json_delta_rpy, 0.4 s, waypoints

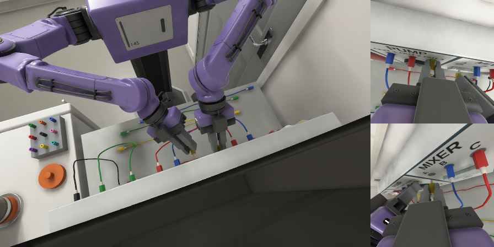R 599 -10 258, 65 44 -62, -1 -81 -59, 14. L 626 69 256, 64 -2 -77, -3 -100 0, 14. Base. Camera 717 -67 776, -34 13 -93, 34 94 0

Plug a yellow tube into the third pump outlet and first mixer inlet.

{"right": {"position": {"x": 6.6, "y": -0.6, "z": -4.1}, "rotation": {"roll": 0.0, "pitch": 0.4, "yaw": 0.0}, "grip": 0.09}, "left": {"grip": 0.10}, "base": {"forward": 0.7, "left": 0.0, "turn_left": 0.0}}
